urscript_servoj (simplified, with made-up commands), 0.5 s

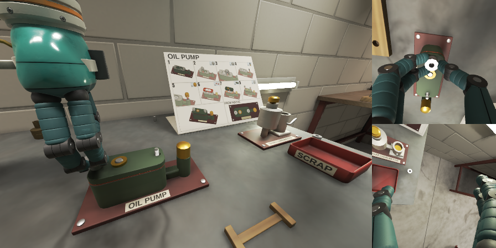R joints 60 97 -11 118 -99 96 -92, 475 -409 1133, 53 -20 -82, 52 -70 50, 126, tips 0 -75 146, 12 74 147, -12 74 147. L joints 88 60 -65 131 -92 92 115, 351 132 912, 0 0 -100, 91 42 1, 11, tips 0 13 145, 12 -16 146, -12 -14 146. Torso joints 447. Base. Camera 198 -2 1023, 92 -1 -39, -2 -100 0
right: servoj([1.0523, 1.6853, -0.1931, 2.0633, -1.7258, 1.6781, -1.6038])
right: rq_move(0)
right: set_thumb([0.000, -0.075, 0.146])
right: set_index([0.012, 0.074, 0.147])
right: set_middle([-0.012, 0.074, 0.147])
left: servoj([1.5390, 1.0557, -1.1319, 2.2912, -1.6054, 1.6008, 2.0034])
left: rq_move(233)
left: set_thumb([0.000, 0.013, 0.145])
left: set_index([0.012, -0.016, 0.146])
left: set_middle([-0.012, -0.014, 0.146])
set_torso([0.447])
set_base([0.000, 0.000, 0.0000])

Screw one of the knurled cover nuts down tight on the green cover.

right: servoj([1.0605, 1.6852, -0.1924, 2.0633, -1.7243, 1.6835, -1.6033])
left: servoj([1.5561, 1.0562, -1.1407, 2.2918, -1.5989, 1.5974, 0.8313])
left: rq_move(255)
left: set_thumb([0.000, -0.001, 0.138])
left: set_index([0.012, -0.006, 0.143])
left: set_middle([-0.012, -0.002, 0.141])
set_torso([0.446])
set_base([0.000, 0.000, 0.0001])
